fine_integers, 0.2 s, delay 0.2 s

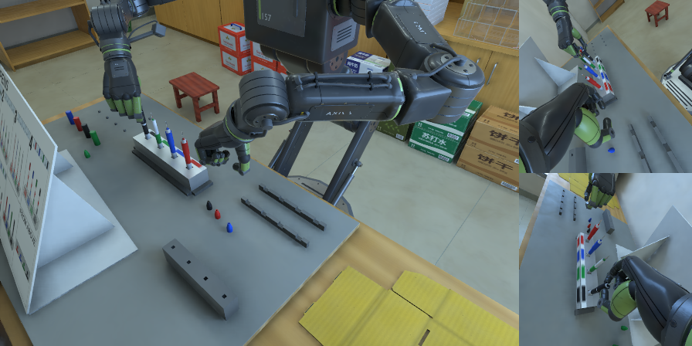R 499 -84 929, 2 3 -100, 50 87 3, 2, tips 18 34 106, 19 58 108, 6 45 65, -10 42 58, -22 41 53. L 474 202 925, -1 0 -100, -8 100 0, 9, tips 17 -30 106, 18 -64 108, 6 -43 74, -10 -40 66, -22 -39 60. Base. Camera 790 610 1361, -52 -54 -66, -70 72 -3
49947,-8389,92932,8069,30276,445,222,1762,3394,10599,1881,5757,10801,624,4476,6547,-1039,4161,5785,-2160,4065,5274,47386,20210,92530,1216,-31314,70,907,1750,-2968,10642,1810,-6424,10785,592,-4325,7396,-991,-3999,6553,-2170,-3879,5965,0,0,0

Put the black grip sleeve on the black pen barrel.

49920,-8362,92647,8071,30270,456,0,1766,3599,10490,1914,5453,10649,626,4476,6559,-1059,4181,5742,-2118,4067,5293,47386,20201,92539,1217,-31318,55,943,1751,-2960,10639,1809,-6412,10777,582,-4359,7371,-994,-4005,6567,-2099,-3955,5879,-17,16,2
